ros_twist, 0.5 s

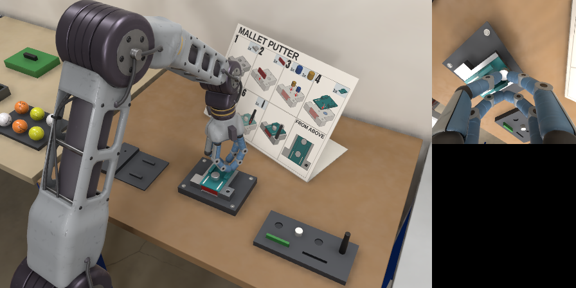R 803 -63 74, -6 -11 -99, 82 -57 1, 6, tips 19 -10 145, 18 12 146, -18 5 144, -18 -6 144. Base. Camera 108 -421 842, 65 36 -67, 48 -88 -1

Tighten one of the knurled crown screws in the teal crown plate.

twist: {linear: {x: -0.012, y: 0.034, z: 0.000}, angular: {x: 0.01, y: 0.01, z: -2.21}}
gripper: {position: 0.000}
thumb: {thumb_x: 0.000, thumb_y: -0.003, thumb_z: 0.000}
index: {index_x: 0.000, index_y: 0.002, index_z: 0.000}
middle: {middle_x: 0.000, middle_y: 0.002, middle_z: 0.000}
ring: {ring_x: 0.000, ring_y: -0.001, ring_z: 0.001}
cmd_vel: {linear: {x: 0.000, y: 0.000}, angular: {z: 0.000}}
